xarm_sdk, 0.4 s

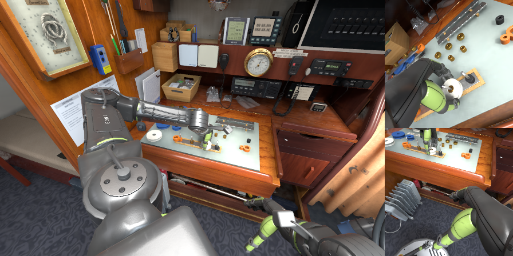R 282 141 63, -42 30 -86, 73 67 -12, 96, tips 15 -12 123, 21 106 124, 4 106 125, -13 107 122, -28 104 102. L 381 484 31, 0 0 -100, -74 -67 0, 43, tips 15 -16 125, 24 -74 125, 6 -74 125, -10 -43 56, -22 -42 51. Base. Head 59 38. Camera 64 77 529, 40 67 -62, 86 -51 0
right.set_servo_cartesian([281.6, 141.1, 63.5, -171.9, -30.1, 128.5])
right.set_gripper_position(850)
right.move_thumb(15.0, -12.0, 123.1)
right.move_index(21.1, 105.7, 124.2)
right.move_middle(4.0, 106.3, 125.3)
right.move_ring(-12.5, 106.7, 121.6)
right.move_little(-28.1, 104.4, 102.2)
left.set_servo_cartesian([380.5, 483.8, 31.2, -180.0, 0.1, -48.1])
left.set_gripper_position(381)
left.move_thumb(14.9, -15.8, 124.6)
left.move_index(23.8, -73.6, 125.3)
left.move_middle(5.9, -74.1, 125.3)
left.move_ring(-10.0, -43.4, 55.5)
left.move_little(-22.1, -42.1, 50.8)
base.move(0.0, 0.0, 0.0)
head.move(59.4, 38.5)

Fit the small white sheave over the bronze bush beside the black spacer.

right.set_servo_cartesian([281.5, 141.0, 63.5, -171.9, -30.1, 128.4])
left.set_servo_cartesian([380.5, 483.8, 31.3, -180.0, 0.1, -48.1])
left.set_gripper_position(421)
left.move_thumb(14.9, -12.2, 124.6)
left.move_index(23.6, -77.0, 125.3)
left.move_middle(5.9, -77.3, 125.4)
left.move_ring(-10.3, -42.8, 55.7)
left.move_little(-21.7, -42.1, 50.9)
base.move(0.1, -0.1, 0.0)
